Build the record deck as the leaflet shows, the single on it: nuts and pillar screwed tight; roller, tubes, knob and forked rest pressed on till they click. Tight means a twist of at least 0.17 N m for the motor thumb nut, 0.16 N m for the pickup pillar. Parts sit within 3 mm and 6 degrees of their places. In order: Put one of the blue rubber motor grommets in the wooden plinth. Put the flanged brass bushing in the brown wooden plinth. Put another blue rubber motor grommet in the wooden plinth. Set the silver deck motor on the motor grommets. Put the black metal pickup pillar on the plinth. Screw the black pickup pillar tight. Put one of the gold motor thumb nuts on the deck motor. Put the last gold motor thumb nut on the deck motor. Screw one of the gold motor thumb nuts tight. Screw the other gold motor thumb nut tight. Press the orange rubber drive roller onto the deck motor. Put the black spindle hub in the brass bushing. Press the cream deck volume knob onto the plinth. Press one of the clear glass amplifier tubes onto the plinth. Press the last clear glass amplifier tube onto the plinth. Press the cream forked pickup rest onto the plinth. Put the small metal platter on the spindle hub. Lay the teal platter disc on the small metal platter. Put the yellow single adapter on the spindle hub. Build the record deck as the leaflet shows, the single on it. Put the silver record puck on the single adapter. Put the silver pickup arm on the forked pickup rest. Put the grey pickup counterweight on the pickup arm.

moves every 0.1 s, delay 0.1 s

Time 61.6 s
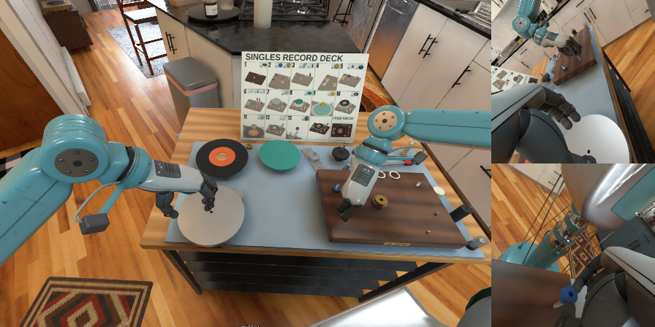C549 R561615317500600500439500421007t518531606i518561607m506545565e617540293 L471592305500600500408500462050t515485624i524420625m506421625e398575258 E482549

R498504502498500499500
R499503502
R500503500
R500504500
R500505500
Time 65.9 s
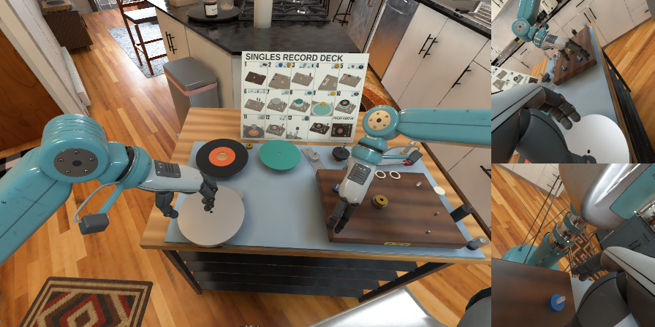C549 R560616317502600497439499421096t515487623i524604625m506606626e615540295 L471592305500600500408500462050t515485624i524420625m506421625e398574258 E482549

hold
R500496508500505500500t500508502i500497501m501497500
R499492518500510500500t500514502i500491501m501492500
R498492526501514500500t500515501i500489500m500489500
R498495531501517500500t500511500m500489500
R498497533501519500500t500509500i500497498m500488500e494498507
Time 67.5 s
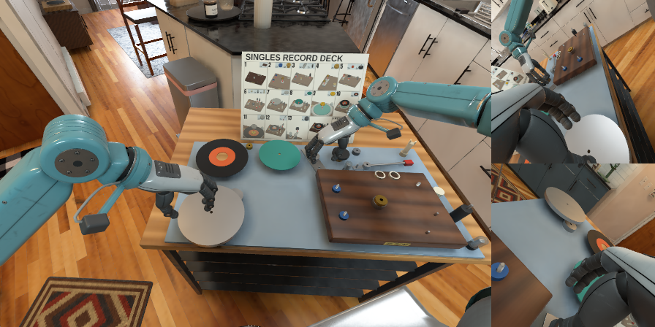C549 R557615364499600499400499500049t515515625i524578626m506578626e604542306 L471592305500600500408500462050t515485624i524420625m506421625e398575258 E482549

R498510532501517499500
R498511525501514499500
R499513516501510500500
R500509508501505500500
hold
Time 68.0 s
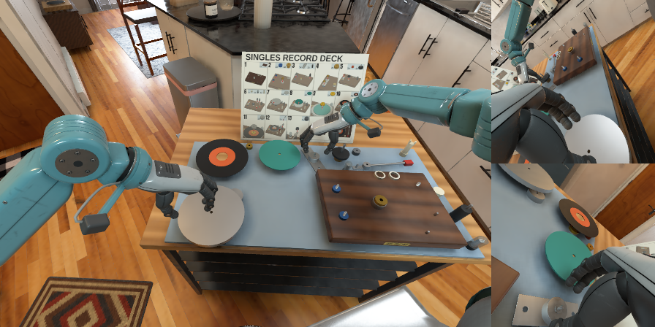C549 R556620376500600500402500522049t515515625i524578626m506578626e597545310 L471592305500600500408500462050t515485624i524420625m506421625e398575258 E482549

hold
hold
R501504500
R501509500
R500513500
R500515500t500503500i500497500m500497500
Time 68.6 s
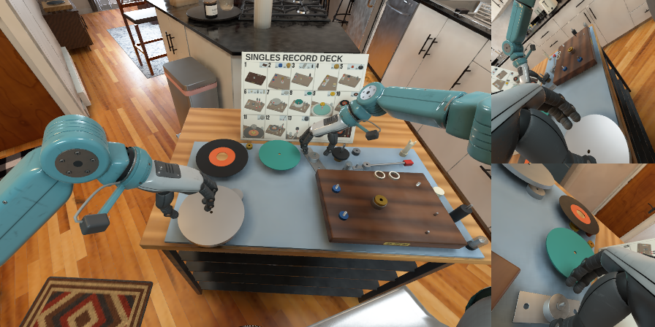C549 R557623376500600500402500522049t515515625i524578626m506578626e596547311 L471592305500600500408500462050t515485624i524420625m506421625e398575258 E482549

R500513501t500508500i500491500m500491500
R500509500t500512500i500489500m500489500
R500504500t500507499i500497499m500496499
Rt500501500i500498500m500498500
Rt500507498i500495499m500496499
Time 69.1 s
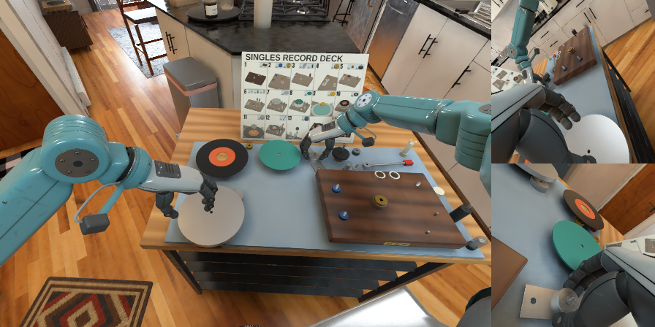C549 R557628376500600500402500522032t515523625i524570625m506570625e595550311 L471592305500600500408500462050t515485624i524420625m506421625e398575258 E482549

Rt501517496i499490498m500490497
Rt502526492i498486496m499487495
hold
Rt502524493
Rt503522493i499488497m500489496
Rt502521494i499489497m500490497e503508496
Rt502519495i499490498m500491497e504513494
Rt502518495e503513494
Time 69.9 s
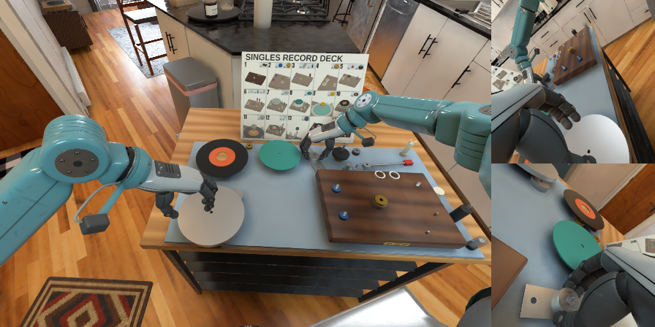C549 R557628376500600500402500522028t515525624i524568625m506568625e595553310 L471592305500600500408500462050t515485624i524420625m506421625e398575258 E482549

R500500500t502517496i498491498e501513494
Rt502516496m500492498e500512495
Rt501515497i498492498m500493498e500513495
Rt501514497i499492498e499514495
Rt501513497m500494498e498514495
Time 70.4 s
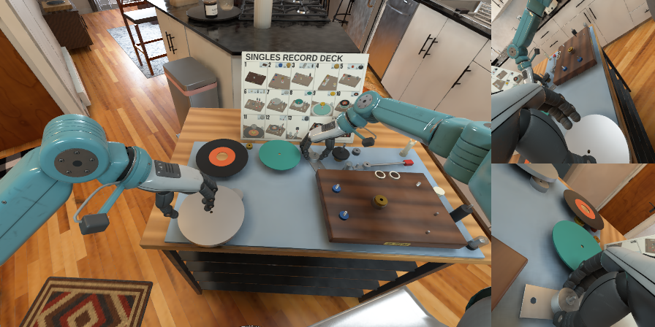C549 R557627376500600500402500522028t515524624i524568626m506568625e596560307 L471592305500600500408500462050t515485624i524420625m506421625e398575258 E482549

Ri499493498e497513495
Rt501512497m500495498e496514495
Re495514495
Re494514496
Rt501514497i499492498m500494498e492514496
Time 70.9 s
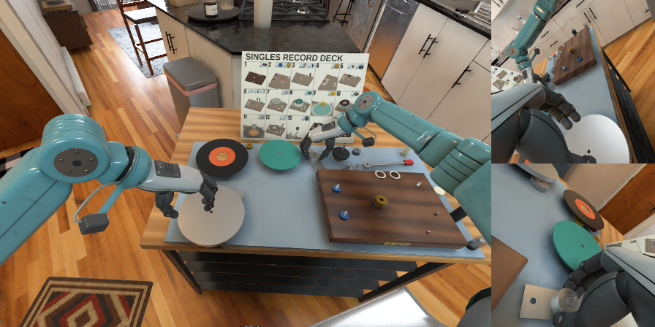C549 R557627376500600500402500522029t515524624i524568625m506568625e593567305 L471592305500600500408500462050t515485624i524420625m506421625e398574258 E482549

Rt502516496m500493498e491514496
Rt502517496i499491498e492512497
hold
Rt501516496
hold
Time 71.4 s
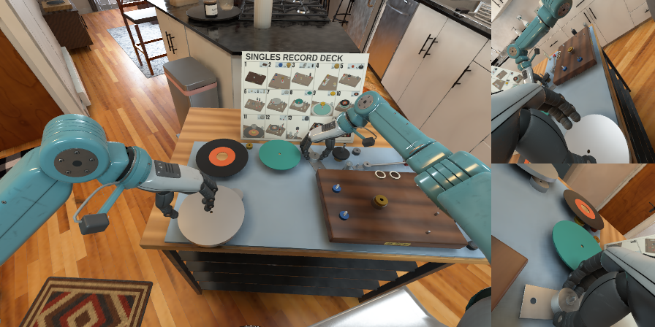C549 R557627376500600500402500522028t515524624i524567625m506567625e590572304 L471592305500600500408500462050t515485624i524420625m506421625e398574258 E482549

hold
R500493500t502522494i498488497m500490497
R500483500t503526492i498487496m500489496
R500472498500501500500t503527492i498485496m500488496
R501464494500502500500
R502462485500503500500
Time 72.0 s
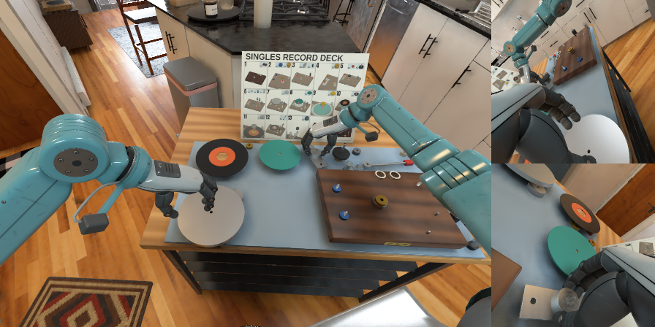C549 R557619375500600500403500523027t515525624i525567626m506567625e595569303 L471592305500600500408500462050t515485624i524420625m506421625e398574258 E482549

R503465475500505500500
R505471464500507500500
R506477455500509501500
R506484450500510501500
R506490449499510501500e544454459
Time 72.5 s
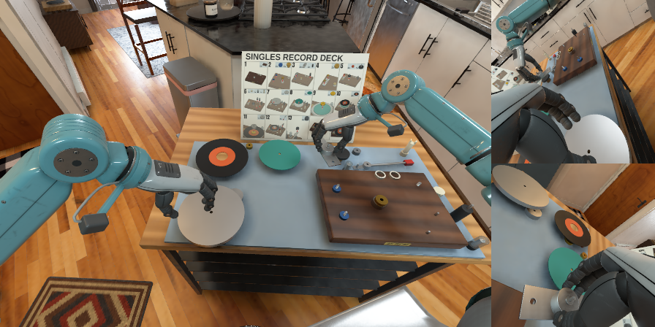C549 R559603357501600501406500535027t515525624i525567626m506567626e616561285 L471592305500600500408500462050t515485624i524420625m506421625e398574258 E482549

R505496456499509501500e536433469
R503500463499507501500e521416483
R502503467499506500500e506413494
R504506468500507500500e497429495
R504511468500507500500e493452497
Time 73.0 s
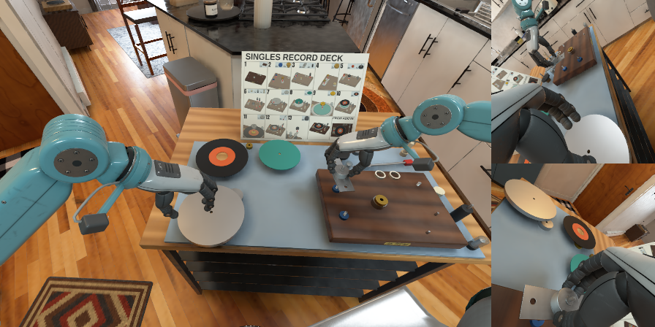C549 R561603335501600500412501548027t515525624i525567626m506567626e625522277 L471592305500600500408500462050t515485624i524420625m506421625e398575258 E482549

R504513477500506501500e494476500
R502514487e497493503
R501510494
Ri497485495m500488495
hold
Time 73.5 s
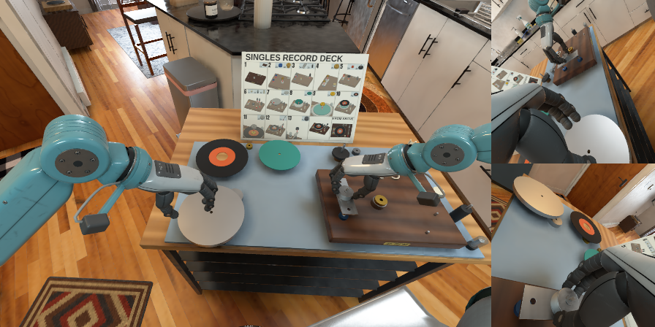C549 R562609327500600500416500554027t515525624i525567626m506567626e624516277 L471592305500600500408500462050t515485624i524420625m506421625e398575257 E482549

hold
R500502501500502500500
R500504502500503500500
R500505501
R500504501
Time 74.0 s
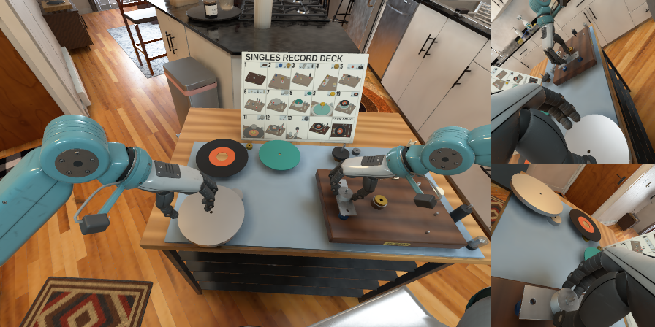C549 R562611327500600500417500556027t515525625i525567626m506567625e624517278 L471592305500600500408500462050t515485624i524420625m506421625e398575258 E482549

R500504500
R500504500
R500503500
hold
hold
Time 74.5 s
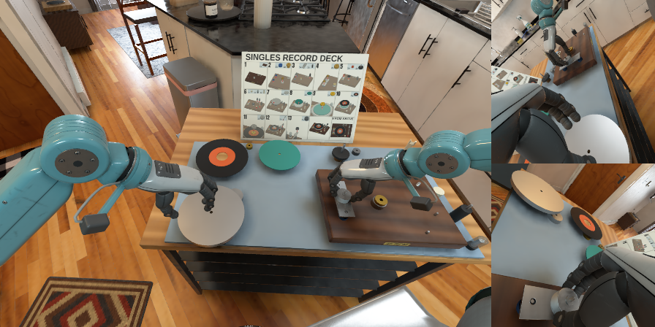C549 R562613327500600500417500556027t515525625i525567626m506567625e624519278 L471592305500600500408500462050t515485624i524420625m506421625e398575258 E482549

hold
R500503500
R500506500
R500506500
R500505500t503521494i497488496m500491497
R500503500t501507499i499496499m500497499
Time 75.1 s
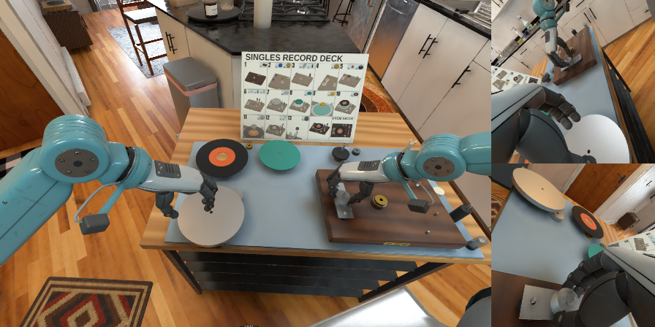C549 R562615327500600500417500556027t515525625i525567626m506567625e624521278 L471592305500600500408500462050t515485624i524420625m506421625e398575258 E482549

Rt500499500i500501500m500501500
Rt500499500m500501500
Rt500499500i500502500m500502500
Rt500498500i500502500m500502500
Rt500495500i500506500m500505500
Rt500496500i500505500
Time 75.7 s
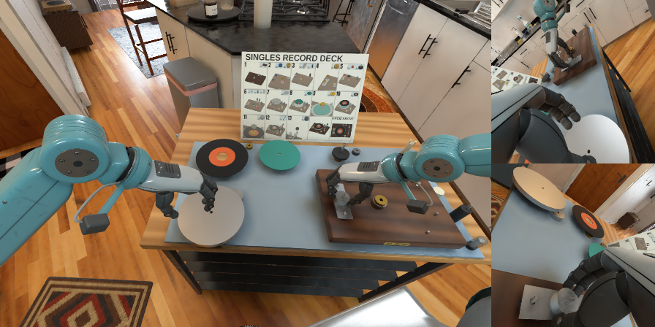C549 R562615327500600500417500556036t515520625i525571626m506571626e625522278 L471592305500600500408500462050t515485624i524420625m506421625e398575258 E482549

Rt500499500
R500499500i499500500
R500493500t500497500i499504500m500505500
R500484500
R500475499
